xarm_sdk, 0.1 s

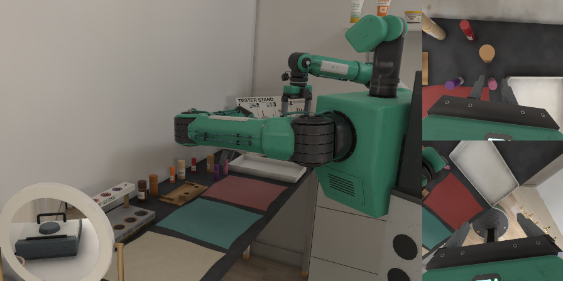R 486 -124 266, 0 0 -100, 0 -100 0, 110. L 680 62 58, 32 11 -94, 33 -94 0, 38. Base. Camera -581 1009 567, 79 -55 -26, -56 -83 3
right.set_servo_cartesian([485.9, -123.7, 265.7, -180.0, 0.2, 0.0])
right.set_gripper_position(850)
left.set_servo_cartesian([679.8, 61.7, 57.7, 179.8, -19.9, 19.4])
left.set_gripper_position(291)
base.move(0.0, 0.0, 0.0)

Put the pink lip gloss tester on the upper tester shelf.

right.set_servo_cartesian([485.7, -123.8, 265.8, -180.0, 0.1, 0.0])
left.set_servo_cartesian([679.5, 60.9, 46.7, 179.7, -19.9, 19.4])
